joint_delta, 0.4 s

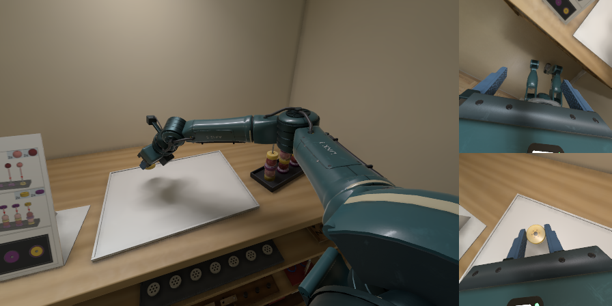R joints 91 43 -97 81 -110 42 30, 677 -205 88, 67 23 -70, 33 -94 1, 36. L joints 146 40 -113 100 -47 99 -125, 375 181 323, 0 0 -100, 0 -100 0, 110. Torso joints 353. Base. Head -41 31. Camera 97 -59 445, 65 -56 -51, -66 -76 0

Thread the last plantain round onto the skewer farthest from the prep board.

R524665515632500540505492 L500500500500500500500500 E500500
